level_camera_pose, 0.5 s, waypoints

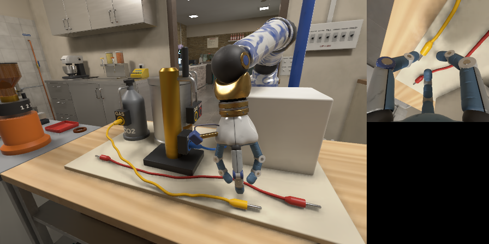R 115 258 313, 9 98 -19, 29 16 94, 37, tips 0 -27 147, 23 13 147, -23 13 147. Base. Camera 1114, -1 34 94, 100 4 0
R529565328509598481529516594037t500500500i500500500m500500500 B500500500

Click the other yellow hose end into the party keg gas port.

R528567328509598480529516594037t500499500i501500500m500500501 B500501500
